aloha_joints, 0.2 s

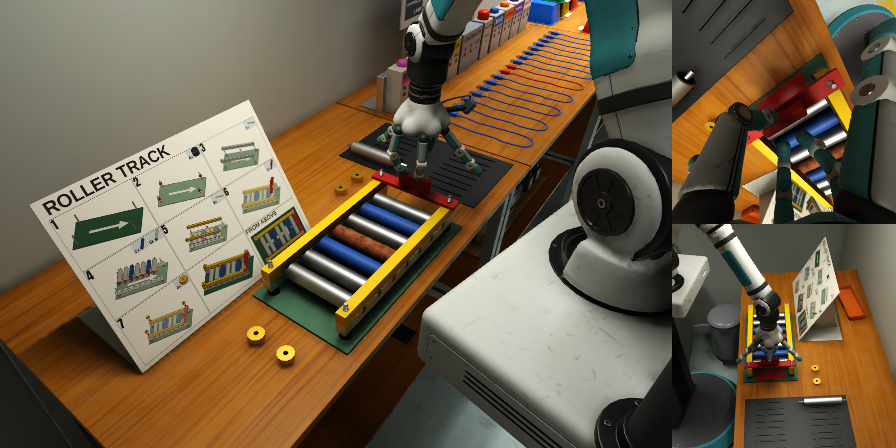R joints 22 28 115 0 38 -123, 504 -175 122, 0 0 -100, -20 98 0, 32, tips 0 -24 146, 113 -37 129, 14 19 147, -14 19 146, -109 -35 133. Torso joints 780. Base. Camera -41 501 662, 60 -50 -63, -65 -76 -1
[0.377, 0.487, 1.999, 0.002, 0.657, -2.154, 0.20, 0.000, -0.024, 0.146, 0.113, -0.037, 0.129, 0.014, 0.019, 0.147, -0.014, 0.019, 0.146, -0.109, -0.035, 0.133, 0.780, 0.000, 0.000, 0.000]

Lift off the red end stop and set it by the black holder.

[0.373, 0.511, 2.002, 0.001, 0.631, -2.155, 0.20, 0.000, -0.024, 0.146, 0.114, -0.037, 0.128, 0.014, 0.020, 0.147, -0.014, 0.020, 0.147, -0.113, -0.036, 0.129, 0.780, 0.000, 0.000, 0.000]
